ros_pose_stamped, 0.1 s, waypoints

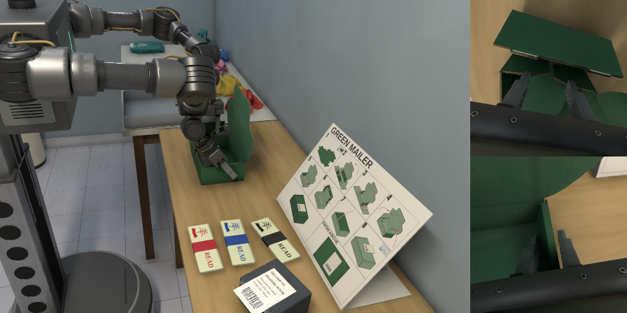R 585 -104 836, 59 -18 -78, 0 -97 23, 29. L 554 122 878, 3 -15 -99, 100 3 2, 55. Base. Camera 297 -1086 1529, 25 82 -52, 96 -26 5
right_pose: {position: {x: 0.5852, y: -0.1039, z: 0.8360}, orientation: {x: 0.944, y: 0.033, z: 0.311, w: 0.109}}
right_gripper: {position: 0.0286}
left_pose: {position: {x: 0.5544, y: 0.1224, z: 0.8779}, orientation: {x: 0.695, y: 0.715, z: -0.043, w: 0.061}}
left_gripper: {position: 0.0549}
base: {forward: 0.0000, left: 0.0000, turn_left: 0.000}

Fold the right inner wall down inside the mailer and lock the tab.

right_pose: {position: {x: 0.5881, y: -0.1053, z: 0.8199}, orientation: {x: 0.936, y: 0.031, z: 0.329, w: 0.123}}
right_gripper: {position: 0.0262}
left_pose: {position: {x: 0.5543, y: 0.1254, z: 0.8690}, orientation: {x: 0.697, y: 0.714, z: -0.040, w: 0.058}}
left_gripper: {position: 0.0551}
base: {forward: -0.0001, left: 0.0000, turn_left: 0.001}
